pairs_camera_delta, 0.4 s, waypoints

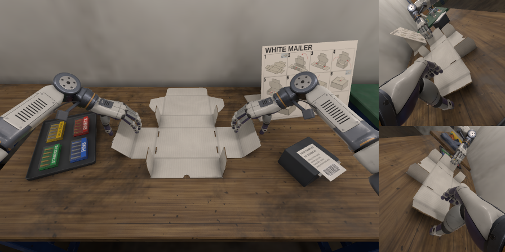R 217 14 665, -14 69 71, -99 -12 -8, 85, tips 15 -4 124, 21 93 125, 4 98 125, -12 97 122, -28 95 107. L -238 18 663, 14 69 70, -99 13 7, 85, tips 15 4 124, 21 -93 125, 4 -98 125, -13 -98 121, -28 -98 106. Base. Head 0 45. Camera 545, 0 -71 -71

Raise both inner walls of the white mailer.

R: position x=-18 y=+8 z=+8 rotation rx=+0.0 ry=-7.0 rz=+7.1 grip=-28 thumb thumb_x=+0 thumb_y=+14 thumb_z=+0 index index_x=+0 index_y=-10 index_z=+0 middle middle_x=+0 middle_y=-18 middle_z=+0 ring ring_x=+0 ring_y=-18 ring_z=+0 little little_x=+0 little_y=-12 little_z=+2 | L: position x=+16 y=+8 z=+8 rotation rx=+0.1 ry=+7.0 rz=-7.1 grip=-32 thumb thumb_x=+0 thumb_y=-19 thumb_z=+0 index index_x=+0 index_y=+10 index_z=+0 middle middle_x=+0 middle_y=+18 middle_z=+0 ring ring_x=+0 ring_y=+18 ring_z=+0 little little_x=+1 little_y=+11 little_z=+4 | base forward=+0 left=+0 turn_left=+0.0
